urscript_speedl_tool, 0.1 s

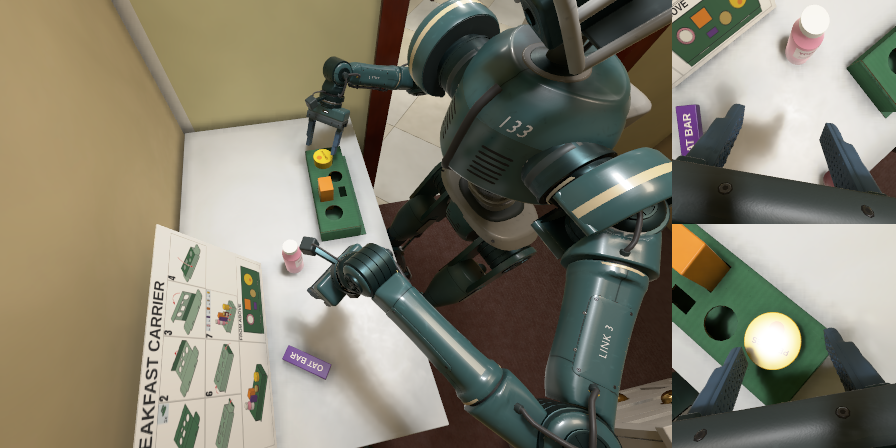R -35 689 673, -22 88 -41, -89 0 46, 73. L -12 612 229, -32 90 28, 65 -1 76, 72. Base. Camera 791, 1 86 50, 100 -1 0

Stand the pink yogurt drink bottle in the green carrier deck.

speedl(in_tool([-0.025, 0.114, -0.150, -0.27, -0.05, 0.52]), a=5) # right
rq_move(86) # right
speedl(in_tool([0.160, 0.052, 0.098, 0.17, 0.04, -0.28]), a=5) # left
rq_move(89) # left
set_base([0.000, 0.000, 0.00])
